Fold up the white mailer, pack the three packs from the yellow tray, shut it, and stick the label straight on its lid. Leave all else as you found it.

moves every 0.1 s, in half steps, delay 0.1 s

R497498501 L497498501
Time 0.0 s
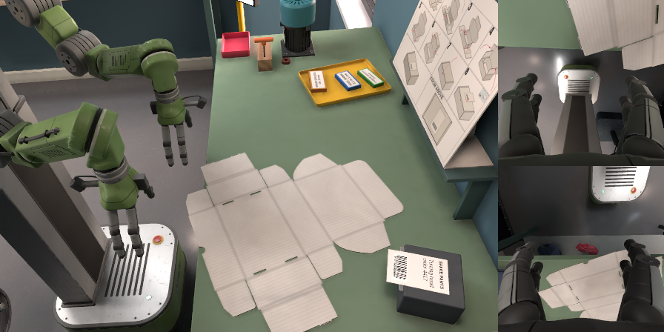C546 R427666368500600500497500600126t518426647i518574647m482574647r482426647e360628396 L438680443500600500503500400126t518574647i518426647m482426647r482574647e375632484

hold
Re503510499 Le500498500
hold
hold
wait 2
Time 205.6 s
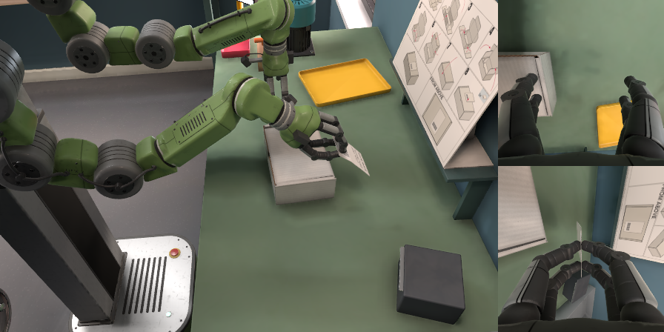C546 R531658412578562508562422506000t518494646i518507646m482507647r482494646e411649387 L506672480498600509492491599126t518574647i518426646m482426646r482574647e432624475

R407512565503498482500 L530500477
R415516562502500484500 L530500477
R426520553501500485500 L530500477501498498500
R450530537 L531500475
R473540520 L528502470
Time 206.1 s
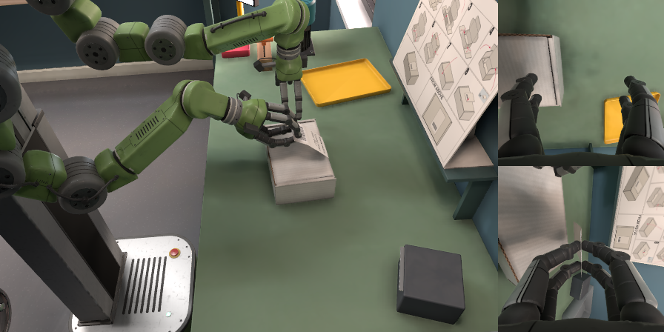C546 R510662427586549509549413506000t518494646i518507646m482507647r482494646e392656384 L514672474499600509490491599126t518574647i518426646m482426646r482574647e440620473

R489542507500500504500 L524502460
R493542502499500508500t500503499m500493496 L520504448
R494534500499500515500 L515504437
R494528500499500519500 L512504434
R496520499499500521500 L507510436
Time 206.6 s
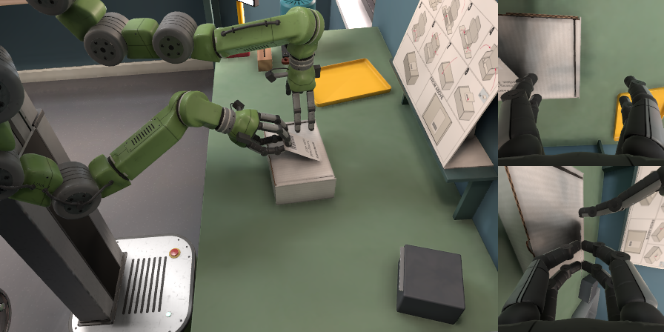C546 R507672429582556509556417506000t518494646i518507646m482506646r482494646e392656384 L521674461499600509490491599126t518574647i518426646m482426646r482574647e445616466

R498514499499500521500 L504516444
R498508499499500515500 L499524457
R497504501 L496528471e501514485
L492528486e498518493
L495524496e499514497
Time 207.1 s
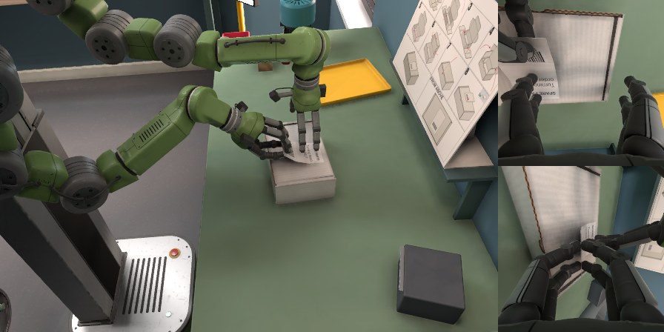C546 R507676429575566508565424507000t518494646i518507646m482506646r482494646e395656385 L522680449499600509490491599126t518574647i518426646m482426646r482574647e447618461

Re504500501 L496520500e502510501
L495520502
L493518502i500504502
Li500505503
L494516500i500506503m500501501
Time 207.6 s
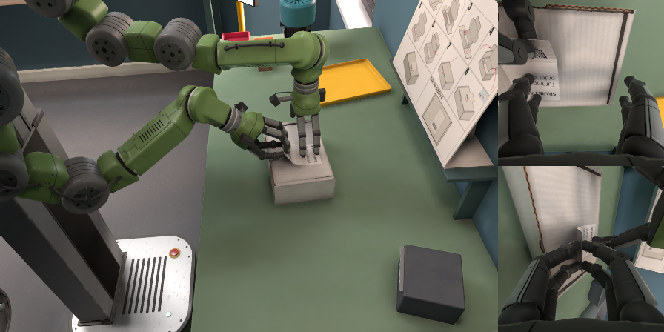C546 R507676429575565508565424507000t518493646i518507646m482506646r482493646e396656386 L522681449500600506490494599126t518574647i518422645m482425646r482574647e447618462

hold
Li500507503
R500500500 Li500508504
hold
Li500508504
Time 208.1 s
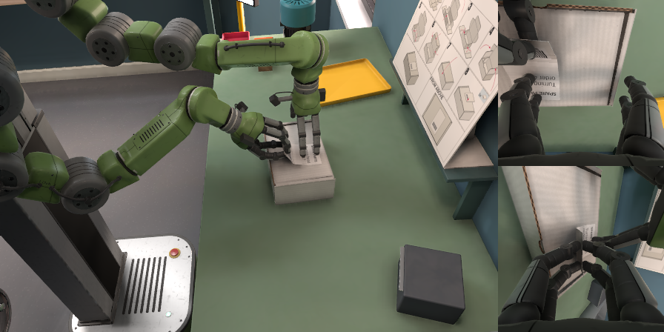C546 R507676429575565508565424507000t518493646i518507646m482506646r482493646e396656386 L522681449500600505490495599126t518574647i518423646m482426647r482574647e447618462

R498498499m500494498 Li500509503
Ri500495498m500495498
Rt500502499i500498499m500498499r500502499 Li500510503
Rt500499500i500501500m500500499r500499500
Rm500501500 Li500510503
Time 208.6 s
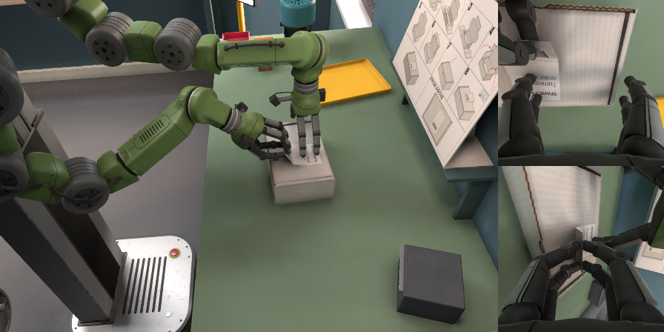C546 R507676429575565508565424507000t518493647i518507646m482507646r482493646e396656386 L522681448500600505490495599126t518574647i518424646m482426647r482574647e447619462

Rt500498500i500502500m500502500r500498500 Li500511504
Rt500498500i500503500m500503500r500498500
Rt500495499i500505500m500505500r500496499 Li500511504
Rt500492499i500507500m500508500r500492499
Rt500492499r500491500 Li500512504
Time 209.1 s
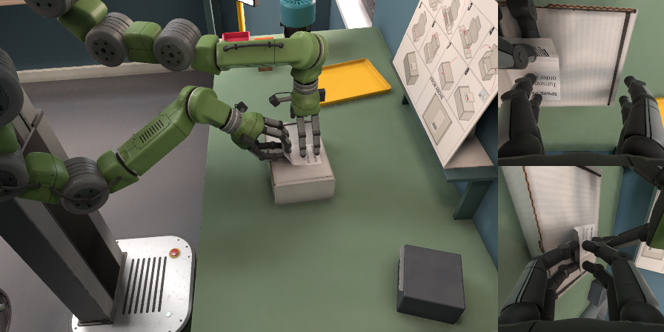C546 R507676429575565508565424507008t518487647i518511646m482511646r482488646e396656386 L522681448501600505490495599126t518574647i518424646m482426647r482574647e446619462

Ri500504500r500492500
Ri500502501m500502501
Rt500501499i500498500m500498500r500501500
Rt500505498i500494498m500494498r500508498
R498498499t500505499
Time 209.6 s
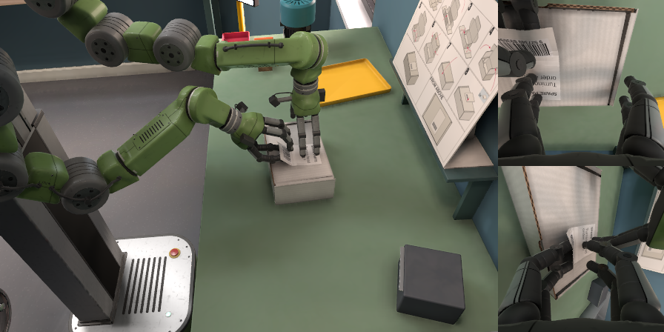C546 R507676429575565508565424507019t518480646i518515646m482515646r482480646e396656386 L522681448501600505490495599126t518574647i518426646m482426647r482574647e446619462

R497496501t500505499 Lm500499499
R494492500t500504499i500497499m500497499r500505499 Li500512504
R489490500r500505499
R484490498r500504499
R479490499t500502500i500500501m500500501r500502500
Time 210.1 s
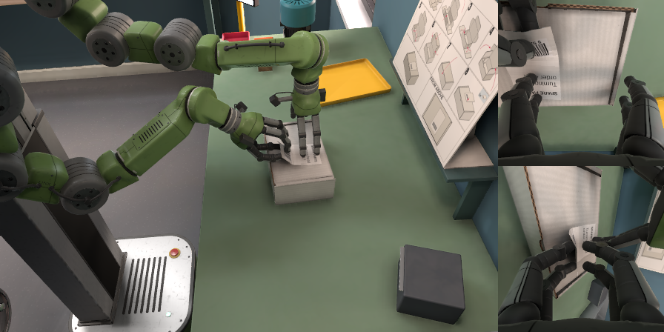C546 R506676429575565508565424507009t518484646i518509644m482509644r482486646e395656385 L522681448500600505490495599126t518574647i518426646m482426646r482574647e447618462

R474492496i500501501m500502501r500501499
R474496496t500497502i500508503m500508503r500499500 Lm500500501
R474498496t500497501i500507502m500507502 Lm500501501
R477500498i500506501
R481502499 Lm500502501
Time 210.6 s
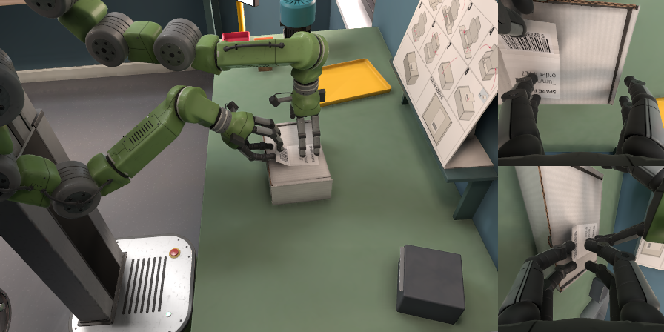C546 R500675428575565508565424507016t518483647i518515647m482516647r482484647e390656383 L522682448500600506489495599126t518574647i518426647m482425646r482574647e447619462

R487502499
Lm500502501
R498500499
Lm500503501
hold
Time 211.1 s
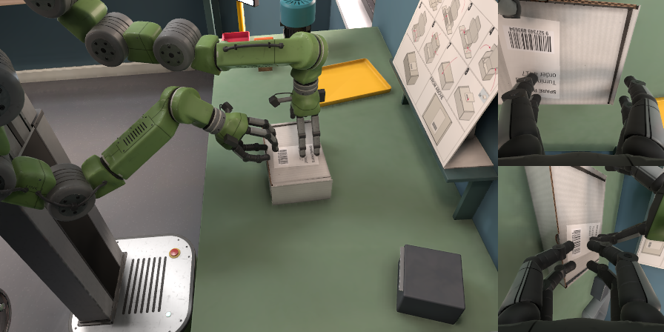C546 R497675428575565508565424507018t518483646i518517646m482517647r482484647e389656382 L522682448501600506490495599126t518574647i518427647m482425646r482574647e447619462

Li500510504
hold
hold
R502502501 Lm500503502
hold
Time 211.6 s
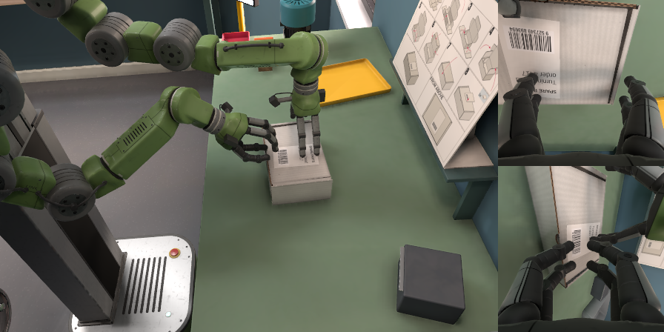C546 R497675428575565508565424507018t518483646i518517646m482517647r482484647e389656382 L522681448500600505490495599126t518574647i518427647m482425646r482574647e447619462

Li500510503m500504502
Li500509503m500504501
hold
R498498495499500502500t500496500i500504500m500505500r500495500
R496496481499500508500t500490500i500510500m500510500r500489500 L492510505
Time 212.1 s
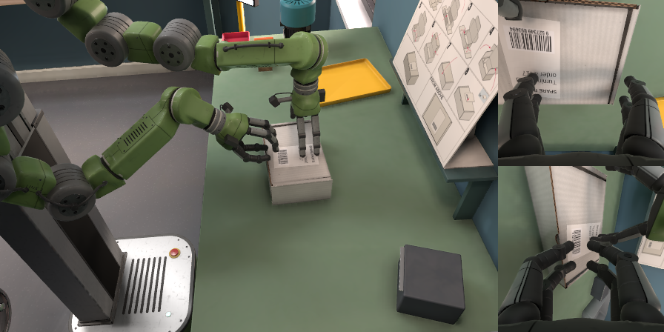C546 R498675428575565508565424507018t518483646i518517646m482517647r482483647e389656382 L522681448501600505490495599126t518574647i518427647m482426646r482574647e447619462

R495492464498500516500t500485500i500515500m500515500r500485500 L492506505i500508502
R490488443498502527500t500483500i500517500m500517500r500483500 L490500503
R487486427496502533500t500483500i500518500m500518500r500482500 L489492502506502502500m500504502
R490482419494500532500t500484500i500517500m500517500r500483500 L487488501506504502500
R499482418492494531500t500490500 L485484501i500501501
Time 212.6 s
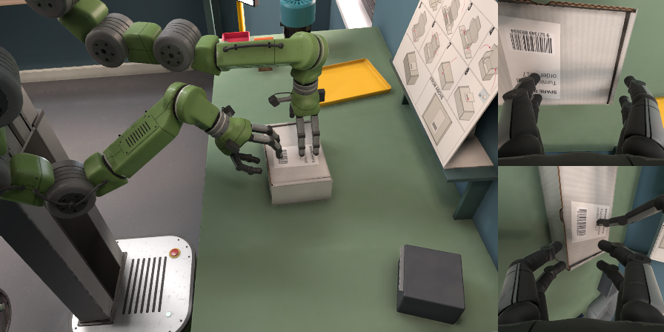C546 R495673414560579506579439508064t518459647i518539647m482539647r482461647e392652382 L521680448499600507490493599125t518574647i518433649m482428647r482574647e446618461

R512482417489488528500 L480482497i500494498m500499499
R524482415489484524500 L471484498i500493498m500497499
R527484416488480519500 L465486497i500494498
R529482417488478519500 L460492498m500498499
R531482418488480519500 L458500499
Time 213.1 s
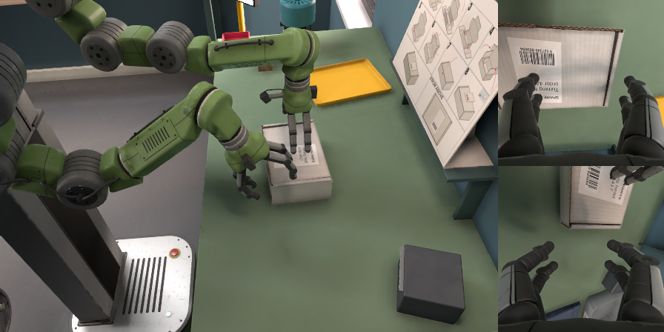C546 R500669392541591505588459524079t518452647i518548647m482547647r482452647e407644380 L514677447500600509491491599126t518574647i518427647m482426647r482574647e439621461

R530482421489480517500 L458510497
R524484430490482515500 L467516498
R518488447491486512500 L477520500
R511494470493492506500 L487522501
R504498491497498503500 L493520502
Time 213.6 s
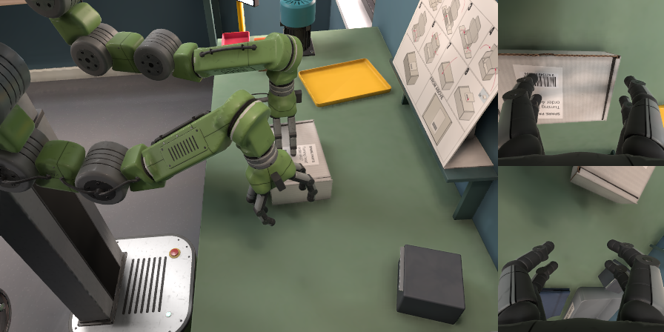C546 R507666374527596503587475541079t518452647i518548647m482547647r482452647e420637376 L506680447499600509491491599126t518574647i518426647m482426646r482574647e432625462

R498498499 L497514501
L497514501
L497510501
L497500501m500501501
L497482501
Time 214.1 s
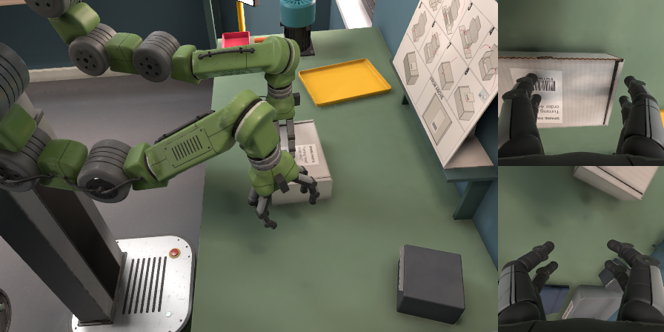C546 R507666373526597502588476542079t518452647i518548647m482547647r482452647e420636376 L506682447500600507491493599126t518574647i518426647m482425646r482574647e432626462

L496466505
L493456519
L488460543
L485468573
L485474597
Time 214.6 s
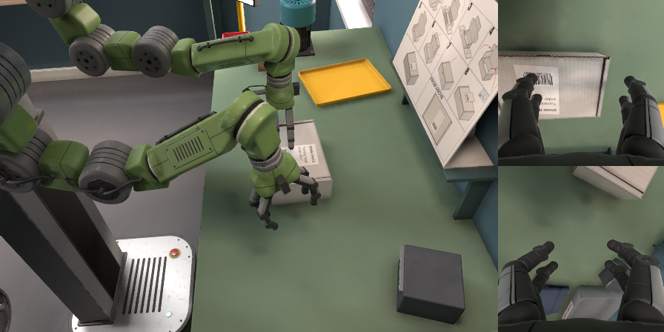C546 R507666373526597502588476542079t518452647i518548647m482547647r482452647e420636376 L505673452499600509491491599126t518574647i518426647m482426647r482574647e430622466

L483480607
L482480609e484506543
L480480608e486506542
L482482598e488502536
L487486574e494498528
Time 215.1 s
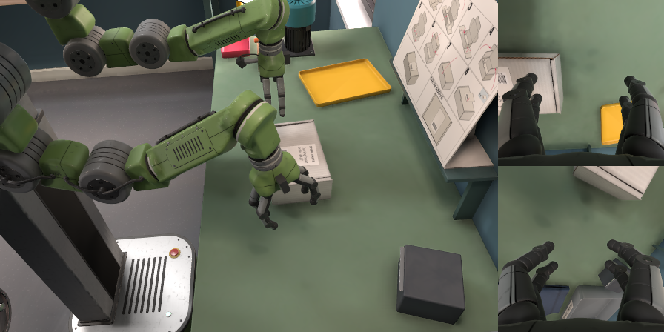C546 R507666373526597502588476542079t518452647i518548647m482547647r482452647e420636376 L501668481499600508491492599126t518574647i518426647m482426647r482574647e425623477

L491490546e498500516
L495494519
hold
hold
hold
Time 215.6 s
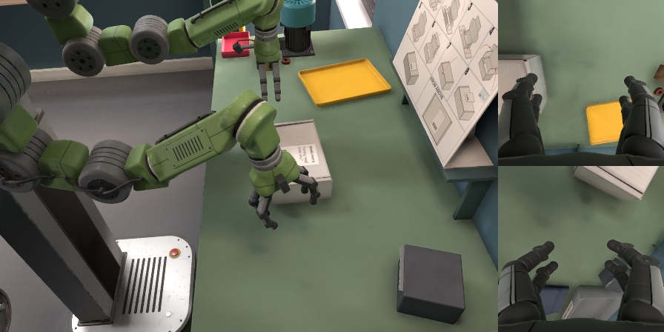C546 R507666373526597502588476542079t518452647i518548647m482547647r482452647e420636376 L499666489499600509491491599126t518574647i518426647m482426647r482574647e425623479

hold
R496498500
hold
R496498499
hold
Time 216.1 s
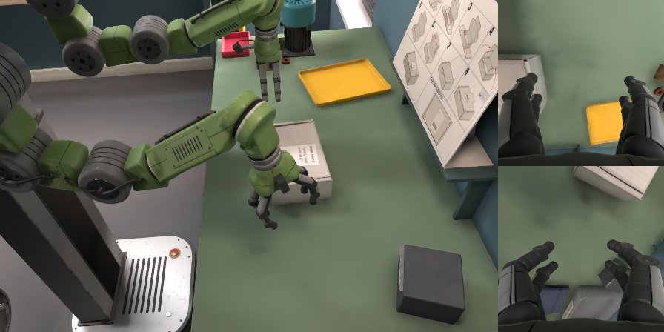C546 R507666373526597502588476542079t518452647i518548647m482547647r482452647e420636376 L499666489499600509491491599126t518574647i518426647m482426647r482574647e425623479

hold
R497498501
hold
hold
hold
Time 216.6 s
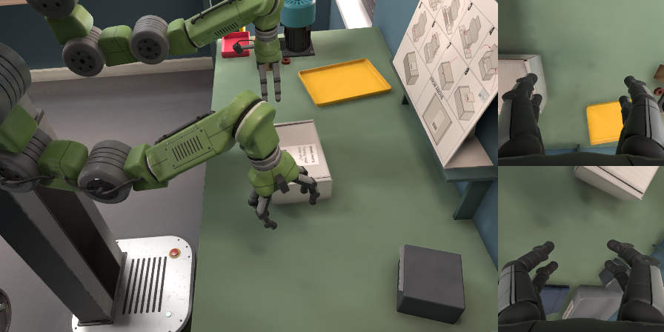C546 R506666373526597502588476542079t518452647i518548647m482547647r482452647e420636376 L499666489499600509491491599126t518574647i518426647m482426647r482574647e425623479

hold
hold
hold
hold
hold
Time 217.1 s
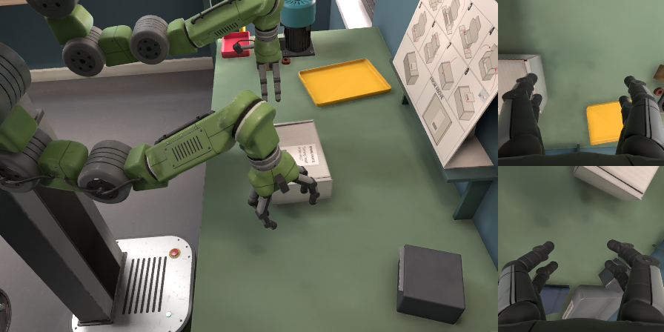C546 R506666373526597502588476542079t518452647i518548647m482547647r482452647e420636376 L499666489499600509491491599126t518574647i518426647m482426647r482574647e425623479

done
